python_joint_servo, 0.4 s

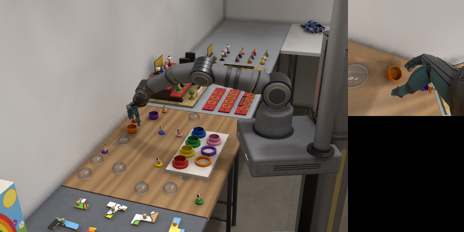R joints 12 72 -31 57 7 27 41, 591 -330 66, -1 0 -100, 48 -88 0, 66, tips 13 0 105, 17 79 106, 4 78 106. Torso joints 552. Base. Camera 455 1305 936, -2 -89 -46, -100 4 -3
arm.servo_j([0.205, 1.251, -0.539, 0.991, 0.120, 0.471, 0.710])
arm.gripper.move(0.066)
arm.move_thumb(0.013, 0.000, 0.105)
arm.move_index(0.017, 0.079, 0.106)
arm.move_middle(0.004, 0.078, 0.106)
torso.move(0.552)
base.move(0.000, 0.000, 0.000)

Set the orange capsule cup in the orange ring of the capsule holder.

arm.servo_j([0.303, 1.349, -0.467, 0.795, 0.120, 0.499, 0.613])
arm.move_thumb(0.013, -0.001, 0.105)
arm.move_middle(0.004, 0.079, 0.106)
